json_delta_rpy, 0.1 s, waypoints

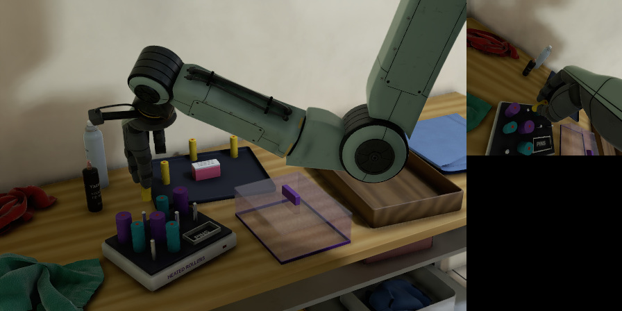R 493 313 152, 0 -1 -100, 95 -30 0, 6, tips 20 43 148, 31 66 149, 8 70 150, -13 51 67. Base. Camera -453 753 691, 75 -50 -44, -57 -82 -3

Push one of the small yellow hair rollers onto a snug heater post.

{"arm": {"position": {"x": -2.4, "y": 10.4, "z": -5.5}, "rotation": {"roll": 0.3, "pitch": 0.4, "yaw": 0.2}, "grip": 0.00, "thumb": {"thumb_x": 1.8, "thumb_y": 18.5, "thumb_z": -6.8}, "index": {"index_x": -2.2, "index_y": -8.8, "index_z": -3.6}, "middle": {"middle_x": -0.6, "middle_y": -10.0, "middle_z": -4.8}, "ring": {"ring_x": 0.1, "ring_y": -1.4, "ring_z": 1.5}}, "base": {"forward": -0.1, "left": 0.0, "turn_left": 0.0}}
